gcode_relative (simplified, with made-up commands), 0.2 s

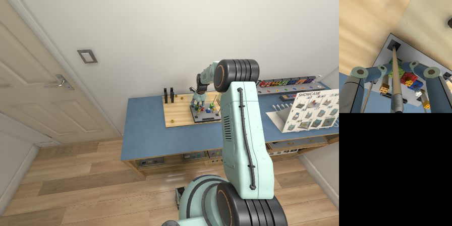R 595 -95 81, 0 -5 -100, 2 -100 5, 21, tips 0 -15 145, 18 11 146, -16 11 145. Base. Head -7 53. Camera 41 201 765, 60 -8 -80, -13 -99 0

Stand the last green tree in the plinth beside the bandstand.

G91 G1 X-0.1 Y0.2 Z5.9 A0.0 B0.0 C0.0 S6.8
